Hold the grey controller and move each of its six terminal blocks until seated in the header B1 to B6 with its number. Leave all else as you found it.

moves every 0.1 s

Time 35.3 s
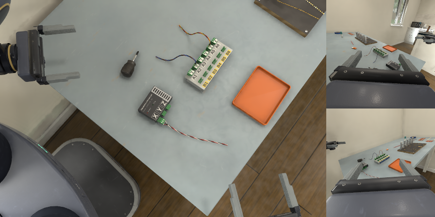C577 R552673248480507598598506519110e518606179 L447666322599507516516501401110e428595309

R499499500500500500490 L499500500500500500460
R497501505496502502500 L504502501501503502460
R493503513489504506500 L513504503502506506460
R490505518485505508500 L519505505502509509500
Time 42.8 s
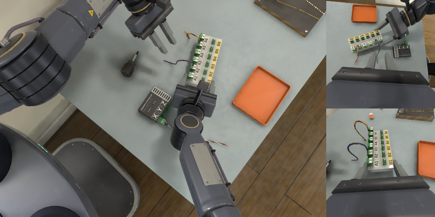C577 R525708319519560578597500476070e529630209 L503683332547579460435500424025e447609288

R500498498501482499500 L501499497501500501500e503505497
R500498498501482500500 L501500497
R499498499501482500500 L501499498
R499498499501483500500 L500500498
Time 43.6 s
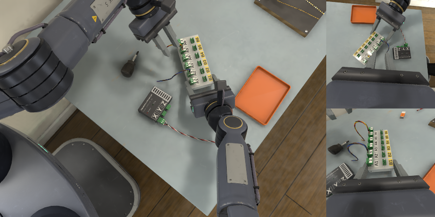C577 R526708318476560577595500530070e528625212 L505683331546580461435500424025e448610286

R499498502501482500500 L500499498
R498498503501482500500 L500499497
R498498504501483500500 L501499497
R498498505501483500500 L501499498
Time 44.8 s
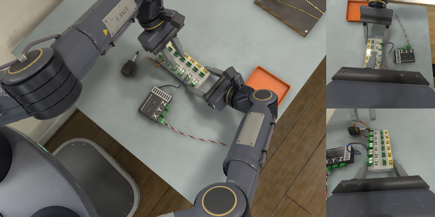C577 R525714322440560552565499576070e525641231 L510694326544582462435500424025e451615284

R499511500 L509538490e510528498
R499507499 L506530493501500501500
L504519496
L502509499
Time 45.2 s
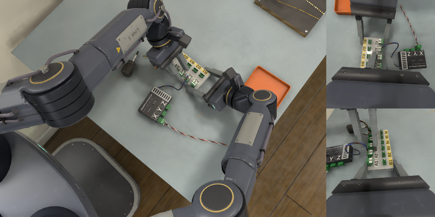C577 R525715322439560552565500576070e524642232 L513707323542583463435499424025e454624283

hold
hold
hold
L500499500
L500499501500500500475
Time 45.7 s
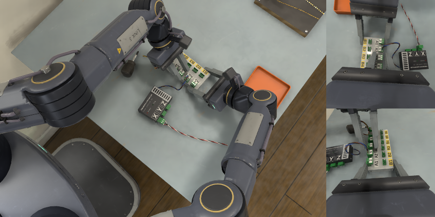C577 R525715322439560552565500576070e524643232 L514708323542583463435500424025e454625283

hold
hold
hold
hold
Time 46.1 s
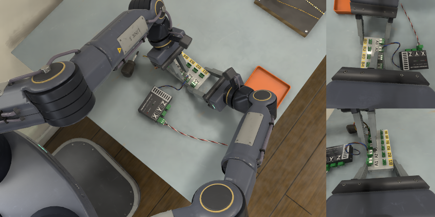C577 R525715322439560552565500576070e524643232 L513708323542583463435499424014e454625283

hold
L500500500
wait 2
L499496500
R499508499 L499492500
L499487500
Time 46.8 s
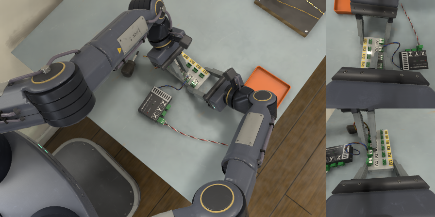C577 R525715322439559553565500576070e525643232 L513707323542583464435500424014e454625283

L499482500500500499500
L501483503
L505490506
R499507499 L517495505
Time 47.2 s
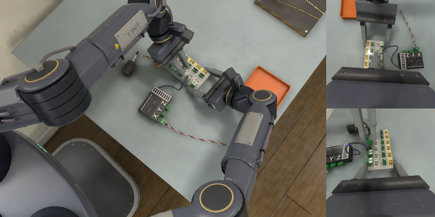C577 R525715322439560552565500576070e524643232 L515701324543583464435500424014e453622283

R499506499 L529498500
L533501496
L528503494
L518508495
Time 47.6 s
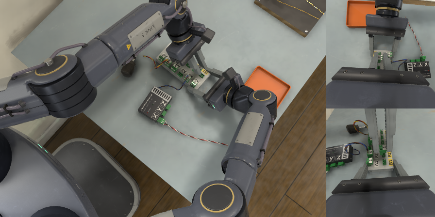C577 R525715322439560552565500576070e524642232 L527701323542583463435500424014e454629288

L507511497
L501508499
hold
hold
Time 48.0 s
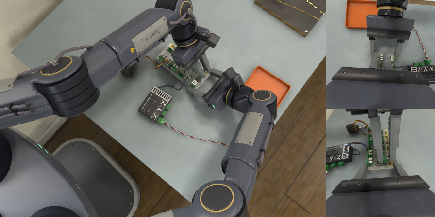C577 R525715322439560552565500576070e524642232 L530705323543583464435500424014e454631289

hold
L499502500
L498505500
L498508500
L499510500
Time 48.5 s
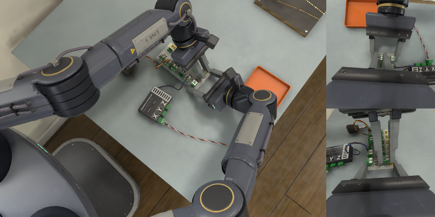C577 R525715322439560552565500576070e524642232 L529706323543583464435500424014e454632289

L499512500
L499514500
L499509500
L499503500
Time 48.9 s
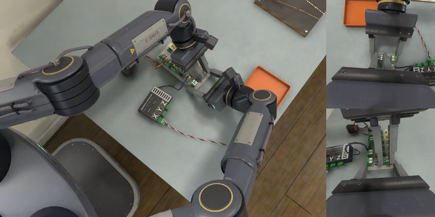C577 R525715322440560552565500576070e524643233 L529708323543582463435500424014e454633290

L499500500
L499498500
L499497500
hold
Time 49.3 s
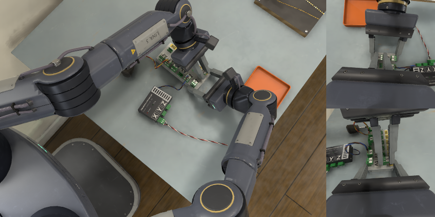C577 R525715322439560552565500576070e524642232 L529708323543583464435500424014e454633289

hold
L499497500500500500511
hold
hold
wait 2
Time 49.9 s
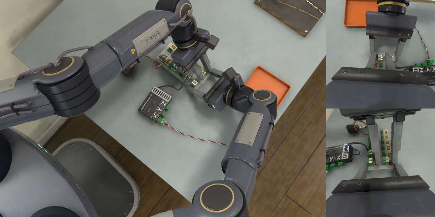C577 R525715322439560552565500576070e524642232 L530707323543583464435500424025e454633289

L498501500
L496496500501500502500
L492488501504500504500
L490486495507500507500
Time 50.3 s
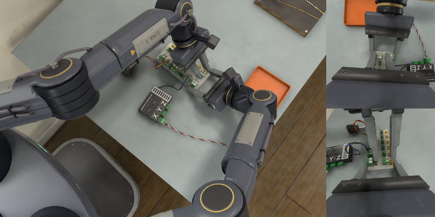C577 R525715322439560552565500576070e524642232 L528704323539586467435500424025e455631287

L490491485509500510500
L491499479509500511500
L492505481510500511500
L493510488508500509500
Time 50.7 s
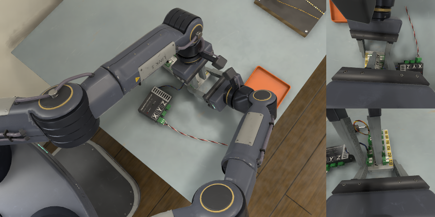C577 R525715322439560552565500576070e524642232 L524704315525595480435501424025e456629274

L493513498504500505500
L493511504
L496506503
hold
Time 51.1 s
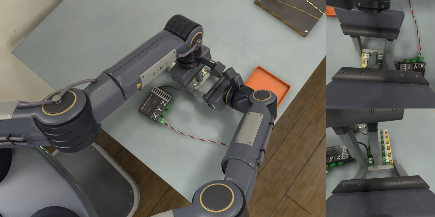C577 R525715322439560552565500576070e524642232 L523708315522596481435500424025e456631273

hold
L499499500
L499499500500500500475
hold
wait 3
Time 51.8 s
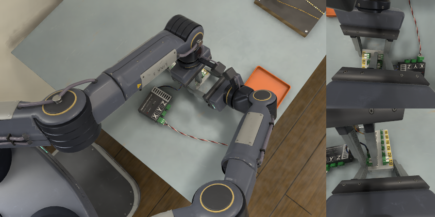C577 R525715322439560552565500576070e524642232 L523708315522596481435500424015e456631273

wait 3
R498507499 L499496500
R498508499 L499492500
L499487500
L499482501
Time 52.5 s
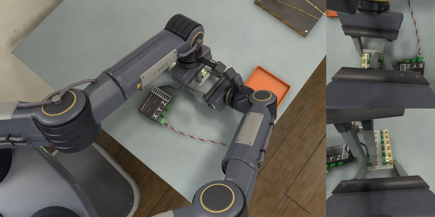C577 R525715322439560552565500576070e524642232 L523706315522596481435500424014e456630272

L503484506
L508490512
R499507499 L507495523
R499506499 L502498530
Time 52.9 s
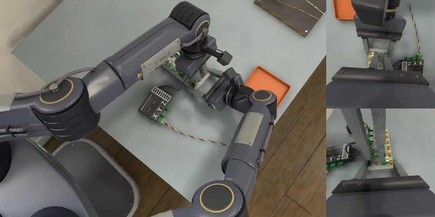C577 R525715322439560552565500576070e524642232 L525701320522596481435500424014e456630279

L491501530
L482503523
L484507513e501503501
L490511507e501506501
